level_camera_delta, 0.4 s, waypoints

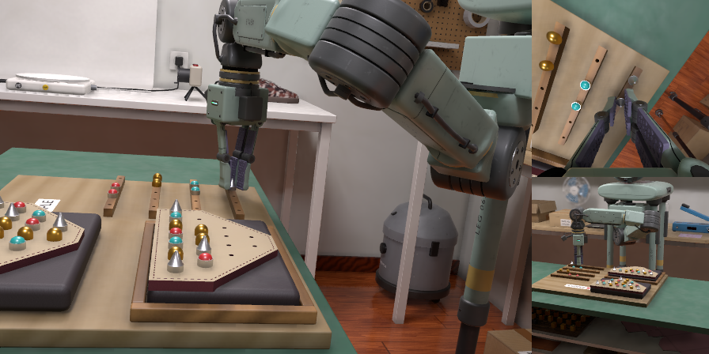R -37 208 928, 0 100 0, 81 0 59, 13. Camera 258, 2 21 98, 100 -9 0

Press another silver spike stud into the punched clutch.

R498457479500500500487
